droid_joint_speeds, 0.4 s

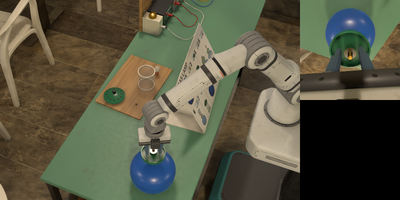R joints -46 37 82 -1 60 -72, 486 442 206, 1 0 -100, -88 -47 0, 36. Torso joints 493. Base. Camera 227 1174 1414, 23 -60 -76, -93 -37 1

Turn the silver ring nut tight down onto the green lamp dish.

[0.00, 0.00, 0.00, 0.00, 0.00, -2.26, 0.67, 0.000, 0.000, 0.000, 0.000]
